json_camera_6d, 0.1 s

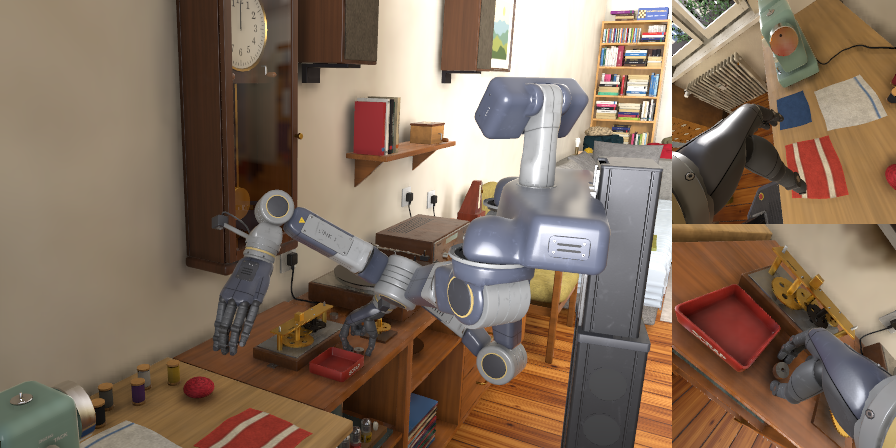R 60 330 1585, -2 97 23, -94 -9 33, 36, tips 15 21 125, 23 72 126, 7 72 125, -10 40 65, -22 39 59. L -188 197 1125, -9 92 37, 32 -32 89, 96, tips 15 12 123, 21 -106 124, 4 -106 125, -13 -107 122, -28 -104 102. Base. Camera 709, 2 -97 -24
{"right": {"position": [0.060, 0.330, 1.585], "rotation": [-0.342, 0.212, -0.915, -0.939, -0.095, 0.329], "gripper": 0.036, "thumb": [0.015, 0.021, 0.125], "index": [0.023, 0.072, 0.126], "middle": [0.007, 0.072, 0.125], "ring": [-0.010, 0.040, 0.065], "little": [-0.022, 0.039, 0.059]}, "left": {"position": [-0.188, 0.197, 1.125], "rotation": [-0.941, -0.201, 0.271, 0.325, -0.323, 0.889], "gripper": 0.096, "thumb": [0.015, 0.012, 0.123], "index": [0.021, -0.106, 0.124], "middle": [0.004, -0.106, 0.125], "ring": [-0.013, -0.107, 0.122], "little": [-0.028, -0.104, 0.102]}, "base": [0.000, 0.000, 0.000]}

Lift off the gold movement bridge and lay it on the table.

{"right": {"position": [0.060, 0.315, 1.582], "rotation": [-0.322, 0.219, -0.921, -0.947, -0.093, 0.309], "gripper": 0.036, "thumb": [0.015, 0.022, 0.125], "index": [0.023, 0.072, 0.126], "middle": [0.007, 0.072, 0.125], "ring": [-0.010, 0.040, 0.065], "little": [-0.021, 0.039, 0.058]}, "left": {"position": [-0.187, 0.197, 1.125], "rotation": [-0.942, -0.201, 0.271, 0.324, -0.324, 0.889], "gripper": 0.096, "thumb": [0.015, 0.012, 0.123], "index": [0.021, -0.106, 0.124], "middle": [0.004, -0.106, 0.125], "ring": [-0.013, -0.107, 0.122], "little": [-0.028, -0.104, 0.102]}, "base": [0.000, 0.000, 0.000]}
